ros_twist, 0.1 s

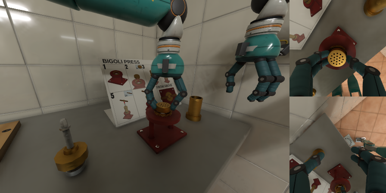R 481 -296 156, 1 1 -100, -100 1 -1, 67, tips 0 -43 146, 12 41 147, -12 41 147. L 481 -61 114, 2 1 -100, -32 -95 -2, 39, tips 0 28 146, 12 -28 147, -12 -28 147. Base. Head 0 17. Camera 196 0 229, 96 0 -30, 0 -100 0

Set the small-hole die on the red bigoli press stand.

right_twist: {linear: {x: 0.000, y: 0.000, z: 0.000}, angular: {x: 0.00, y: 0.00, z: 0.00}}
right_gripper: {position: 0.068}
right_thumb: {thumb_x: 0.000, thumb_y: 0.000, thumb_z: 0.000}
right_index: {index_x: 0.000, index_y: 0.000, index_z: 0.000}
right_middle: {middle_x: 0.000, middle_y: 0.000, middle_z: 0.000}
left_twist: {linear: {x: 0.001, y: 0.001, z: -0.027}, angular: {x: 0.00, y: 0.00, z: 0.00}}
left_gripper: {position: 0.024}
left_thumb: {thumb_x: 0.000, thumb_y: 0.000, thumb_z: 0.000}
left_index: {index_x: 0.000, index_y: 0.000, index_z: 0.000}
left_middle: {middle_x: 0.000, middle_y: 0.000, middle_z: 0.000}
cmd_vel: {linear: {x: 0.000, y: 0.000}, angular: {z: 0.00}}
head: {pan: 0.00, tilt: 0.00}
